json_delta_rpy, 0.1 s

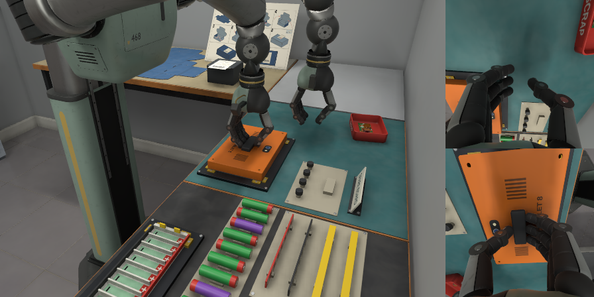R 414 -2 52, 1 0 -100, -100 0 -1, 20, tips 0 -20 145, 23 18 147, 0 18 147, -23 18 146. L 536 148 73, 0 0 -100, 100 -1 0, 24, tips 0 23 144, 23 -18 146, 0 -19 147, -23 -18 146. Base. Camera 669 -722 467, -36 79 -50, 91 41 -1

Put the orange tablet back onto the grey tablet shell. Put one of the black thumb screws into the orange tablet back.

{"left": {"grip": 0.17, "thumb": {"thumb_x": 0.0, "thumb_y": 9.3, "thumb_z": 3.7}, "index": {"index_x": 0.0, "index_y": -6.7, "index_z": 2.4}, "middle": {"middle_x": 0.0, "middle_y": -7.3, "middle_z": 1.9}, "ring": {"ring_x": 0.0, "ring_y": -6.7, "ring_z": 2.4}}}
